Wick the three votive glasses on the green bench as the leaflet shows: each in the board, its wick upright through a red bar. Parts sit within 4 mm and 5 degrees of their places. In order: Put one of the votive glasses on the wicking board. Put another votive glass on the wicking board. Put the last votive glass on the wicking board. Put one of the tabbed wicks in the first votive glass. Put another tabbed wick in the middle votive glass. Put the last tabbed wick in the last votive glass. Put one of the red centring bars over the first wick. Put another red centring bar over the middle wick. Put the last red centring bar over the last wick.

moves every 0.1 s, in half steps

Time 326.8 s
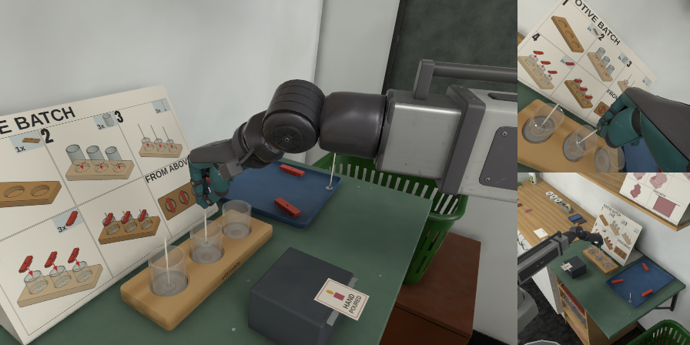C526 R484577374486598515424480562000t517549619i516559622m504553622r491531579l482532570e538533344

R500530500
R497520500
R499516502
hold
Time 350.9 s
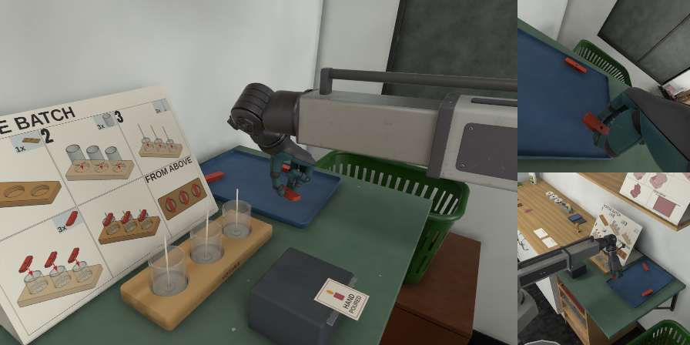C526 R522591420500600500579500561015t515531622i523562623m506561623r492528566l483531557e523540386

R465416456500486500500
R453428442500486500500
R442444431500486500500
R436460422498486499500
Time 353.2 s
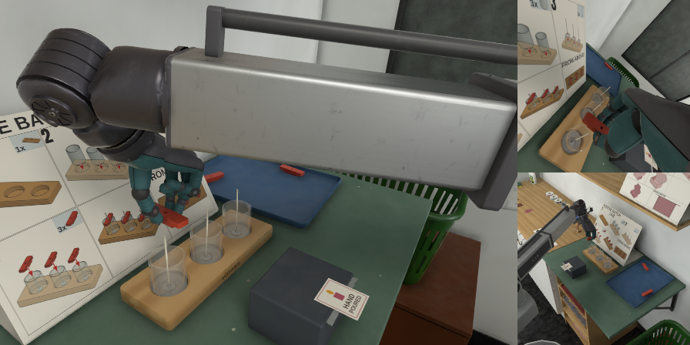C526 R472570357500600499554500584015t515531622i523562623m506561623r492528565l483531557e485521329

R500500503
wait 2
Rt500512496i500495499r500501498
Rt500509497i500496499m499494497
Rt500507498i500497499m500495498
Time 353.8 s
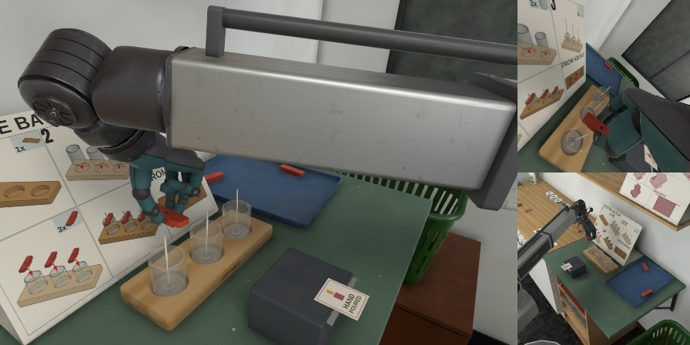C526 R472570357500600499554500584016t515531622i524562623m506561623r492529564l483531557e485521329

Rt500506498
Rt500505499m500496499r499500500l501500502
Ri500498500l501500503
Rt500505499r500500501l501500504
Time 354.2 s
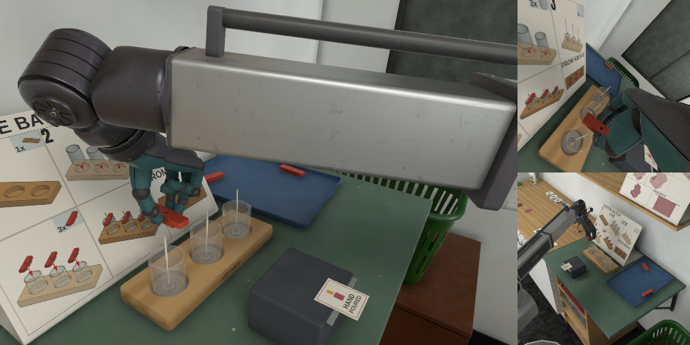C526 R472570357500600499554500584017t514530622i524562623m506561623r492529565l483531558e485521329

R496510502500496500500i500499500m500497499r500501502
R493522500500494500500l501500504
R493530500500494500500t500505499r499500501
R493532500500494500500l500500503
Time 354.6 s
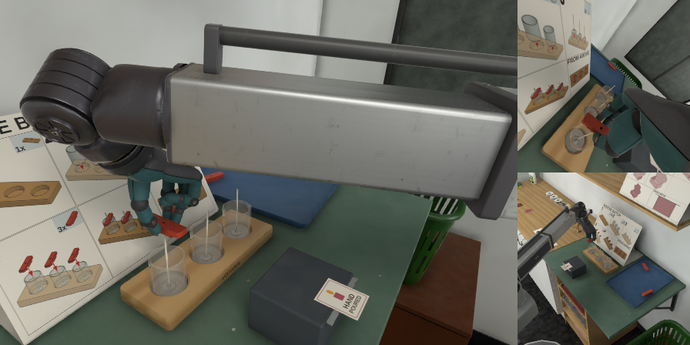C526 R471575357500600500551500586017t514530622i524562623m507561623r492529569l483531561e484525328

R497528500r499500500
R499526502
R500528503l501500502
R500532503
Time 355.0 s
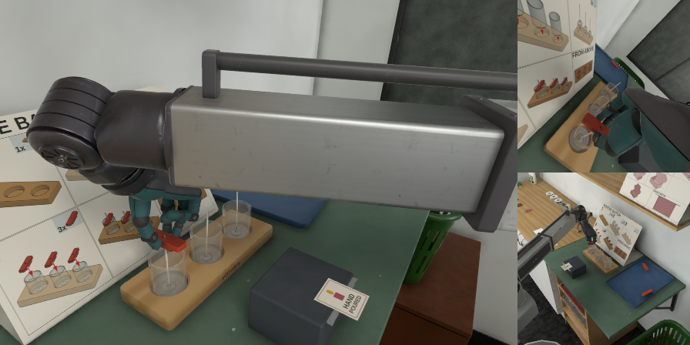C526 R471581357500600500550500586017t514530622i524562623m507561623r491530570l483531562e484530328

R500534503
R500534503
R500526503
R500518503t501505499r500500499
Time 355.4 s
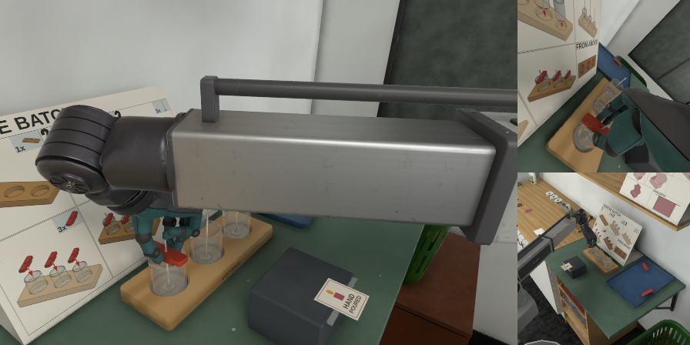C526 R471587357500600500550500586017t514530622i524562623m507561623r491530570l483531562e485536328

hold
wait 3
Rt500503499m500498499r500500499l500500501
R499500502t500501500i500499500m500499500r500500499l500500501
R499498502t500499500i500501500m500501500r499500500l501500500
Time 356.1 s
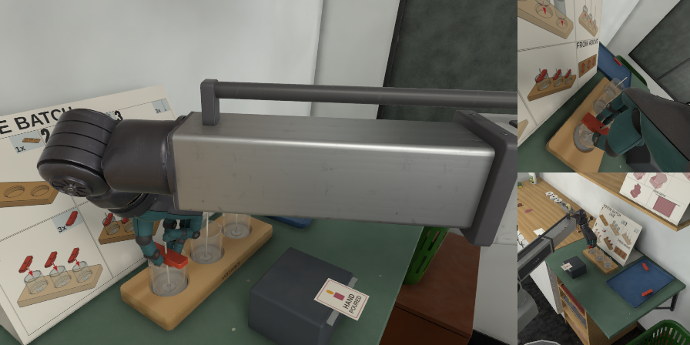C526 R471588357500600500550500586018t515529623i524562623m507562623r492530570l482531562e485537328

R500492500r499500500l501500500
R500482500t500499500i500502500m500501500r500500499
R499470502t500499500i500502500m500502500r501500500
R500456503t500496500i500505500m500505500
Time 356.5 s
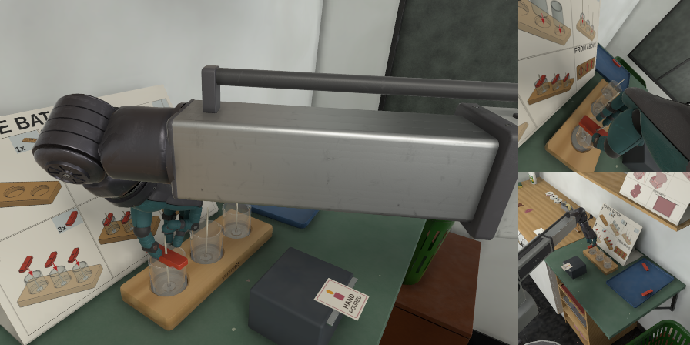C526 R471583357500600500550500586021t515528623i524564623m507564623r492530571l483531562e485534328

R500448503500498500500t500493500i500509500m500509500r500501503l500500502
R499454504500494500500t500495500i500507500
R500460510500490500500t500498499r499501503l500500502
R501454531500482500500r500501503l500501502
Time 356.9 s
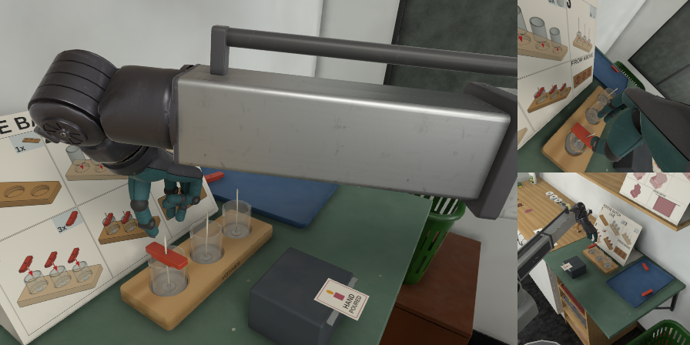C526 R471574358500600499547500588034t514523622i524571623m507572623r492530574l482531564e486525329

R502446557500474500500r500501503l500502506
R505452584500470500500r500501503l500502506
R504466601502468501500l500501502
R504480611502470501500r500500501l500500502
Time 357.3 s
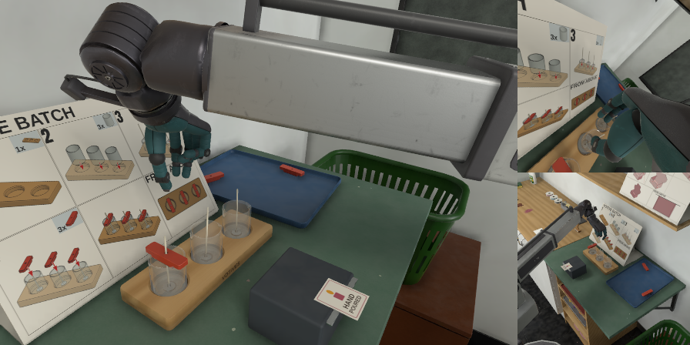C526 R472564377500600500524500597034t515523622i524572623m507572623r491532578l482532569e492517341

R506488612502474501500
R507494610502476501500
R505498606502476501500
R504500608502472501500
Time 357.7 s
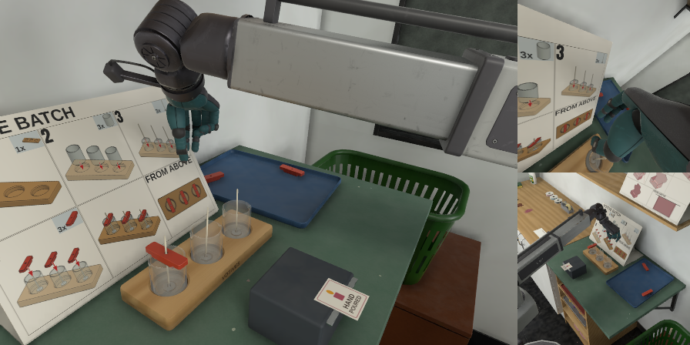C526 R473563400500600500505500600034t515523622i524572623m507572623r492532578l482532570e497515361

R506500612502470501500
R506502615502468501500
R504504614502468501500
R506510612502468501500
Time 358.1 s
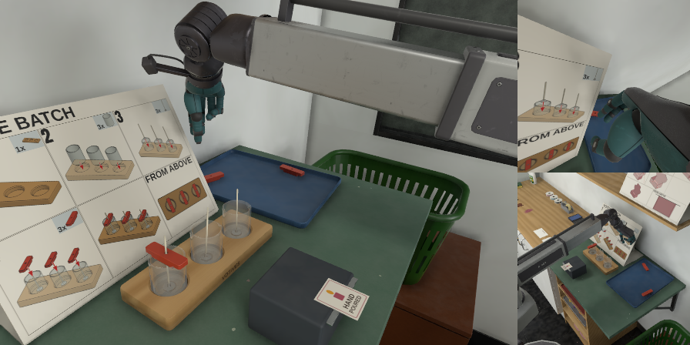C526 R474563424500600500482500598034t515523622i524572623m507572623r492532578l482532570e503515382

R504518611502468501500
R504532608500466503500
R504546601499464502500
R505566586502462501500
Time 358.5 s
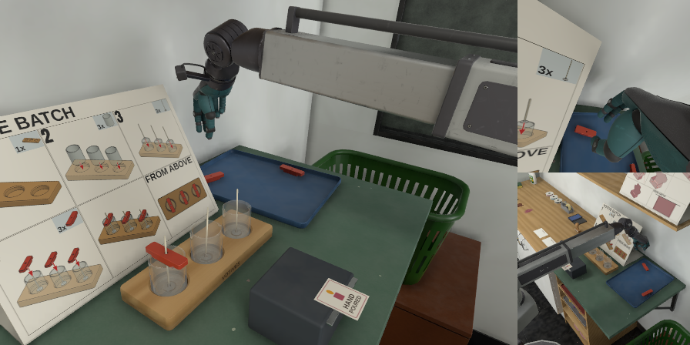C526 R475571446500600500457500590034t515523622i524572623m507572623r492532578l482532570e509521405

R503580570502464501500
R501590548500468503500
R500588530500474503500
R500568513500484500500
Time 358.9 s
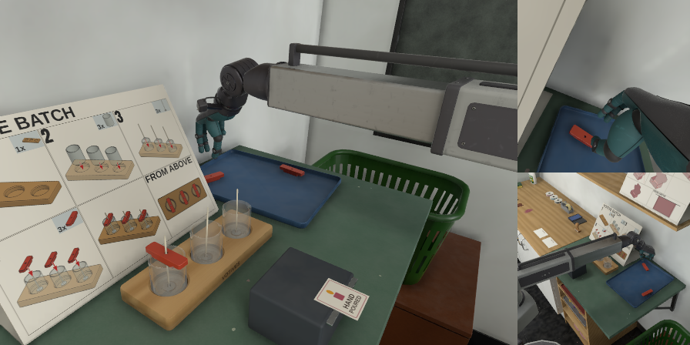C526 R475588456500600500438500579034t515523622i524572623m507572623r492532578l482532570e513536418

R500544503500492500500
R500522500
hold
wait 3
R498500499
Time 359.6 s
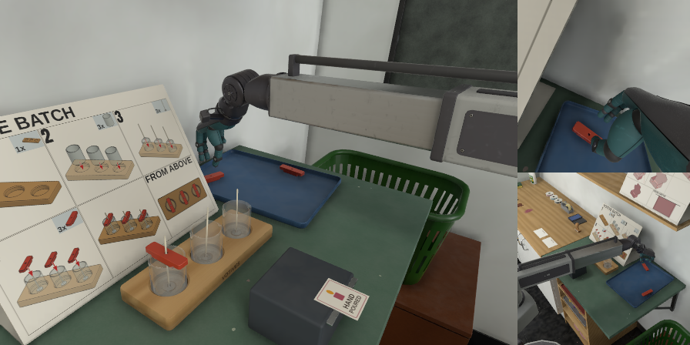C526 R475592456500600500437500577034t515523622i524572623m507572623r492532578l482532570e514541420

R498500496
hold
hold
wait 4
R500512500500498500500
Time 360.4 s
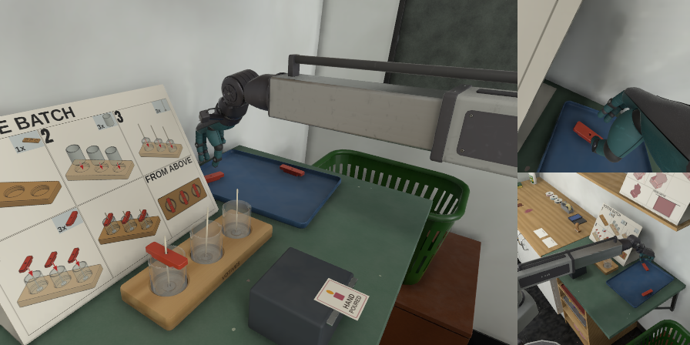C526 R475592456500600500437500578034t515523622i524572623m507572623r492532578l482532570e514541419

R502526501
R502540501
R502546501
R500540500
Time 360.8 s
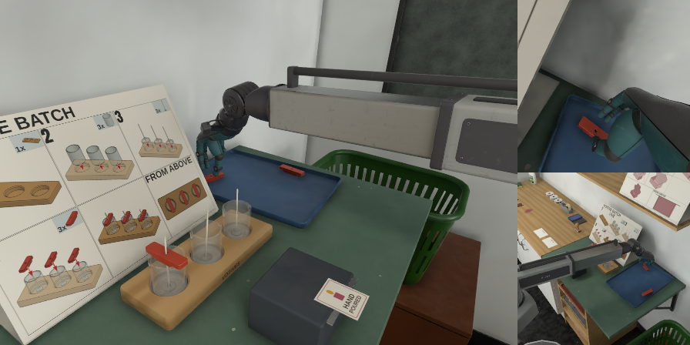C526 R475600456500600500436500577034t515523622i524572623m507572623r492532578l482532570e514547420

R501532498
R500516500
hold
hold
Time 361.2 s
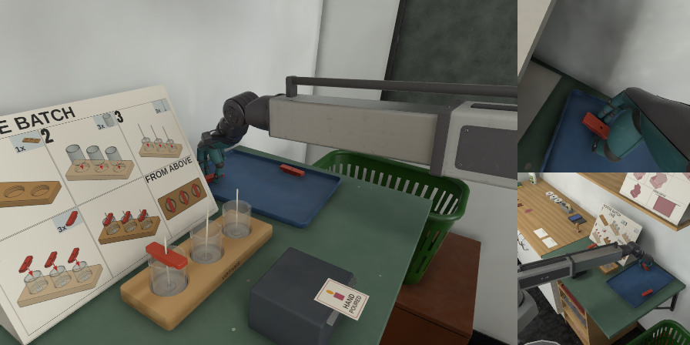C526 R476604456500600500436500577034t515523622i524572623m507572623r492532578l482532570e514551420

R498500499
Rt500501501i500496500m500497500
Rt500504501i500493500m500494500
R500500500t500505500i500493500m500494500
Rt500506499i500492499m500494499
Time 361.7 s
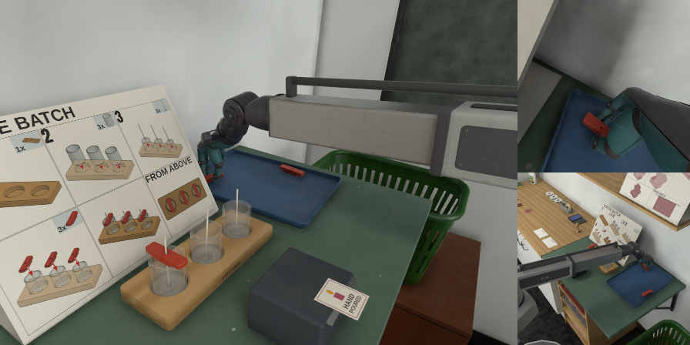C526 R476604456500600500436500577024t515527622i524565623m507566623r492532578l482532570e514551420

Rt500506500i500493499m500494500
Rm500494500
Rt500499500i499501500m500495500
Rt501504499i499499500m499498499
